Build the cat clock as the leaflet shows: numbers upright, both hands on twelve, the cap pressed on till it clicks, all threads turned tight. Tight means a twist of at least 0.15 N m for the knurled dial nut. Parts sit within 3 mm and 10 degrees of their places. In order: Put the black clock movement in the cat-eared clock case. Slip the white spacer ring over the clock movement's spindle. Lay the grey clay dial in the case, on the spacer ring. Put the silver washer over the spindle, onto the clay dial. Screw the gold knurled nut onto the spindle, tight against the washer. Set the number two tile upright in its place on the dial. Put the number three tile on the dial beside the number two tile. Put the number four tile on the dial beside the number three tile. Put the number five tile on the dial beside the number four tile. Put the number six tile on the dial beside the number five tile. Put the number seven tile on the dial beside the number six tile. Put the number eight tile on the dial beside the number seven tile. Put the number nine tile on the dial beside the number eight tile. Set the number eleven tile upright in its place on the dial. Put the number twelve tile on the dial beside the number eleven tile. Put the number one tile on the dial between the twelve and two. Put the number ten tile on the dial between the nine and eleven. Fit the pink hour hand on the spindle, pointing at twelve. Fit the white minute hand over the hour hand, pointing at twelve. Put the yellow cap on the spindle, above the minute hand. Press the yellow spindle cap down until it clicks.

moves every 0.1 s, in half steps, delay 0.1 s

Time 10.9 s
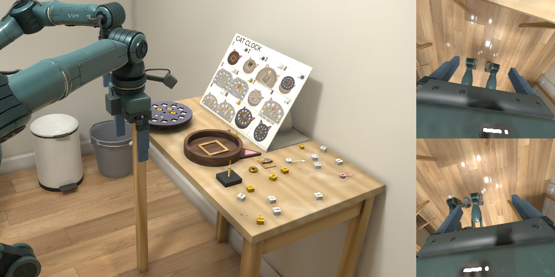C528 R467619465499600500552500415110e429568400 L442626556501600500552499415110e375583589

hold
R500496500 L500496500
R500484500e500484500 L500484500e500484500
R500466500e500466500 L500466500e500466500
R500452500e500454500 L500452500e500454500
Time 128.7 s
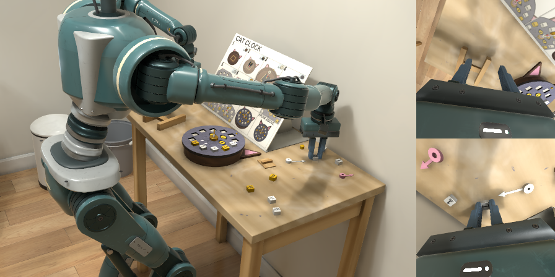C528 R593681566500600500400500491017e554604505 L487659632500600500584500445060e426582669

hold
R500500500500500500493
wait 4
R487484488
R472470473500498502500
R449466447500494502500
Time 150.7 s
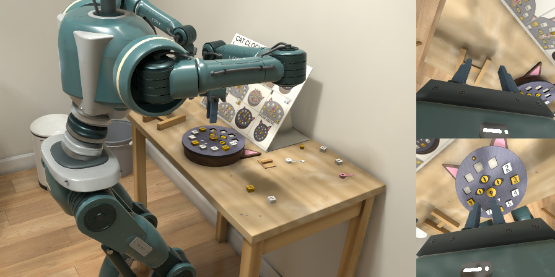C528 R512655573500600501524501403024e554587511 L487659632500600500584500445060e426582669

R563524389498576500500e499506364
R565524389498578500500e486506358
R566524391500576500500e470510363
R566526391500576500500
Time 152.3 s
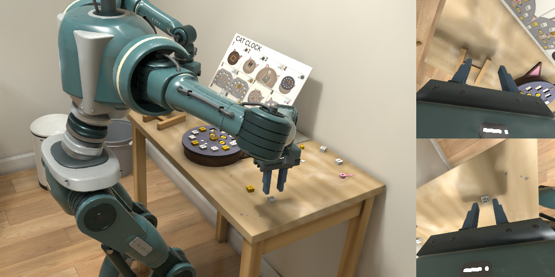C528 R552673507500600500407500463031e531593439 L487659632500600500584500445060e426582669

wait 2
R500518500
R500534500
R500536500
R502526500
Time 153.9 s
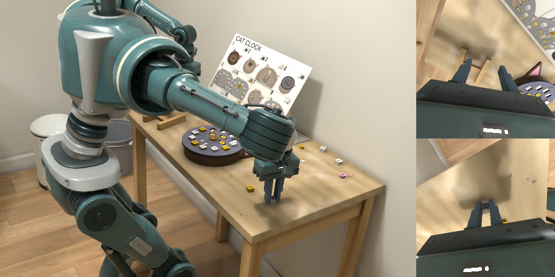C528 R552680507500600500407500463017e533595440 L487659632500600500584500445060e426582669

R491458524
R479450557500498500500e531488531
R467456590500496500500e556488564
R459468610498494500500
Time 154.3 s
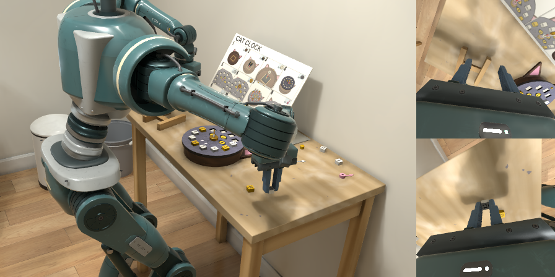C528 R550673513500600501408500462017e535593443 L487659632500600500584500445060e426582669

R455476619498492500500
R453482620500492500500
R455484619502492500500e552496624
R455484619502492502500e539496631
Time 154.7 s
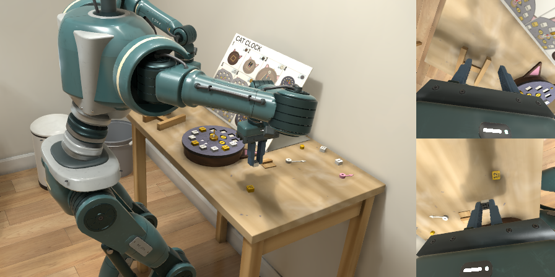C528 R541667537500600499410500457017e550593465 L487659632500600500584500445060e426582669

R455482621500492500500e529496633
R455484621500492500500e515498636
R455484619502492500500e502496632
R454486617502492500500
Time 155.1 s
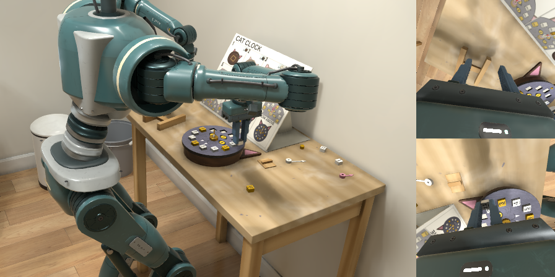C528 R531664562500600499412500452017e556592493 L487659632500600500584500445060e426582669

R459492608500494500500
R468504584500496502500
R478512555502498502500
R491510526
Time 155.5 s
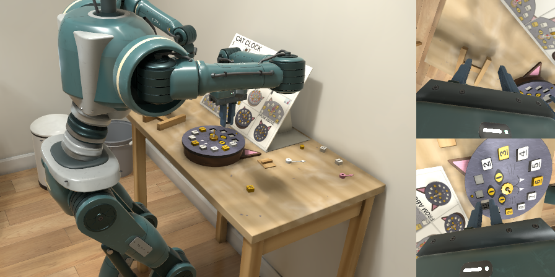C528 R522662584500600499415499448017e553592517 L487659632500600500584500445060e426582669

hold
hold
hold
hold
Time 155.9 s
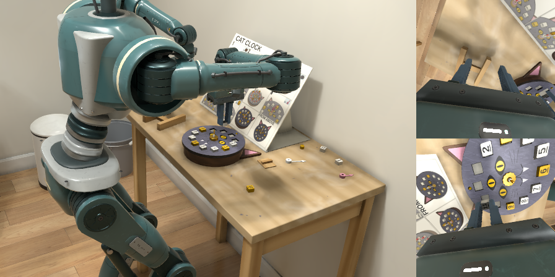C528 R521664588500600500415500448017e552594520 L487659632500600500584500445060e426582669

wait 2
R502514498
R502526498498500500500
R502528498
R502522500
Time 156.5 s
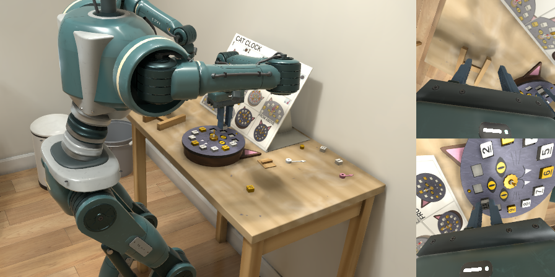C528 R521667587499600499415499448017e552595520 L487659632500600500584500445060e426582669

R500516500
R500512500
hold
hold
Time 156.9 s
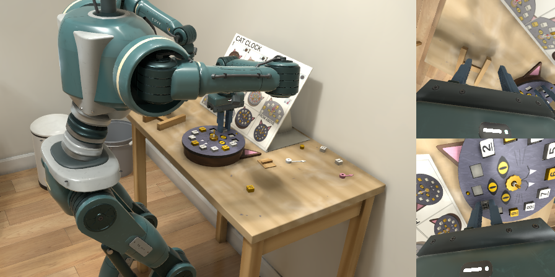C528 R521670587499600500415499448017e551597520 L487659632500600500584500445060e426582669

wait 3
R500502500500500500510
R500502500500500500507
hold
hold
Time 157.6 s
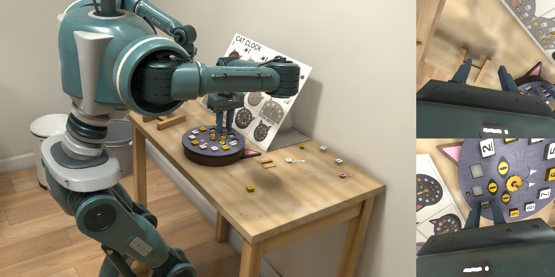C528 R521670587499600500415499448024e551597520 L487659632500600500584500445060e426582669

R501488496500498500500
R502468489500494500500
R509458464500482500500
R520466425500464500500
